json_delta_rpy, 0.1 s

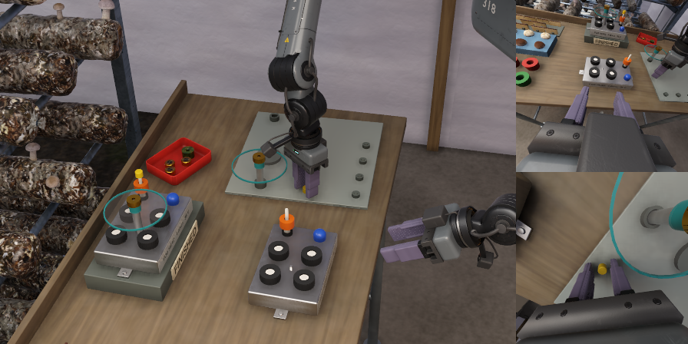R 293 -357 23, 0 0 -100, 27 -96 0, 31. L 276 10 162, 66 -56 -50, -64 -77 0, 48. Base. Camera 798 893 1111, -24 -75 -61, -94 33 -5

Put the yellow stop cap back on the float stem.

{"right": {"grip": 0.00}}
